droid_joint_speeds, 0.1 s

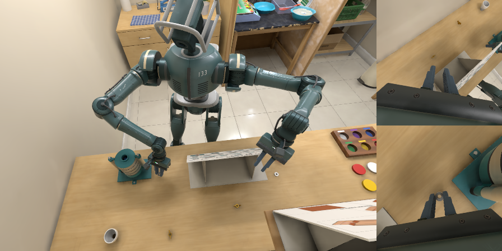R joints 91 29 -120 104 -120 64 102, 481 -131 43, 34 -9 -94, -26 -97 0, 19. L joints 108 74 -91 105 -78 76 -5, 486 326 319, 39 -29 -87, -60 -80 0, 20. Torso joints 415. Base. Camera 775 129 983, -55 -13 -83, -16 99 -6

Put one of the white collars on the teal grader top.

[0.40, 0.24, 0.22, 0.31, 0.38, 0.26, -0.26, 1.00, -0.05, 0.02, -0.02, 0.04, -0.03, -0.07, 0.00, 0.82, 0.029, 0.000, 0.000, 0.00]
